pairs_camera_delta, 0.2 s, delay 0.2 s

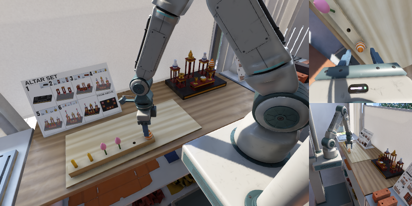R -31 109 670, 6 80 60, 9 -60 80, 60. Base. Camera 587, -6 -80 -60

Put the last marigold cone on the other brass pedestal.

position x=+2 y=+33 z=+24 rotation rx=+0.3 ry=-0.1 rz=+0.2 grip=-6 | base forward=+0 left=+0 turn_left=+0.0
